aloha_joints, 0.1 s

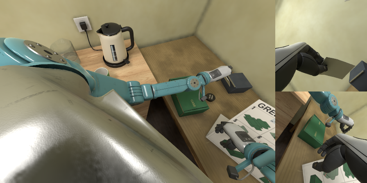R joints 54 56 -82 133 26 -61 41, 370 -149 176, 12 -10 -99, 74 67 2, 30, tips 15 24 125, 21 69 125, 4 70 125. L joints 34 -1 -36 62 81 11 -77, 656 -13 217, 82 -20 -54, -45 36 -82, 0, tips 16 -40 124, 22 -51 126, 5 -52 125. Torso joints 417. Base. Head 45 60. Camera 83 47 657, 36 36 -86, 71 -71 0
[0.596, -0.025, -0.623, 1.087, 1.416, 0.192, -1.338, 0.00, 0.016, -0.040, 0.124, 0.022, -0.051, 0.126, 0.005, -0.052, 0.125, 0.945, 0.977, -1.431, 2.327, 0.457, -1.068, 0.714, 0.31, 0.015, 0.024, 0.125, 0.021, 0.069, 0.125, 0.004, 0.070, 0.125, 0.417, 0.000, 0.000, 0.000, 0.783, 1.041]

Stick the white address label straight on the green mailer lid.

[0.466, 0.037, -0.620, 1.258, 1.398, 0.219, -1.344, 0.00, 0.019, -0.053, 0.120, 0.020, -0.040, 0.121, 0.005, -0.047, 0.122, 0.944, 0.976, -1.431, 2.329, 0.455, -1.071, 0.716, 0.31, 0.015, 0.024, 0.125, 0.021, 0.069, 0.126, 0.004, 0.070, 0.125, 0.417, 0.000, 0.000, 0.000, 0.782, 1.040]
